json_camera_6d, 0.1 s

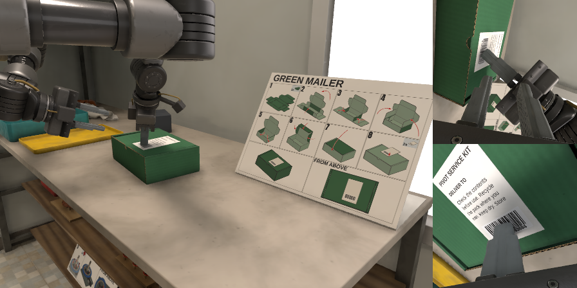R -200 -11 943, -18 77 62, 14 64 -76, 0. L -292 -61 864, 77 16 62, 27 -96 -9, 30. Base. Camera 354, 0 -96 -29
{"right": {"position": [-0.200, -0.011, 0.943], "rotation": [0.975, 0.050, 0.218, 0.136, 0.640, -0.756], "gripper": 0.000}, "left": {"position": [-0.292, -0.061, 0.864], "rotation": [-0.583, -0.237, 0.777, 0.272, -0.958, -0.088], "gripper": 0.030}, "base": [0.000, 0.000, 0.000]}

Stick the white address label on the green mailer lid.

{"right": {"position": [-0.186, -0.038, 0.923], "rotation": [0.975, 0.064, 0.214, 0.123, 0.645, -0.754], "gripper": 0.014}, "left": {"position": [-0.292, -0.061, 0.864], "rotation": [-0.583, -0.236, 0.777, 0.272, -0.958, -0.087], "gripper": 0.030}, "base": [0.000, 0.000, 0.000]}
